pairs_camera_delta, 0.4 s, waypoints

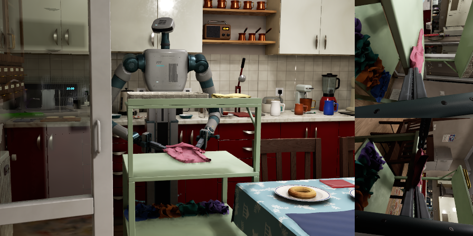R -83 192 2480, 80 23 -55, 5 -94 -32, 4. L 126 185 2502, -32 32 -89, 6 -93 -35, 2. Base. Camera 1301, 1 -99 -12

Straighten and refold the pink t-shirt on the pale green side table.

R: position x=+0 y=+1 z=+0 rotation rx=-0.1 ry=+0.0 rz=+0.0 grip=-4 | L: position x=+0 y=+0 z=+0 grip=+22 | base forward=+0 left=+0 turn_left=+0.0
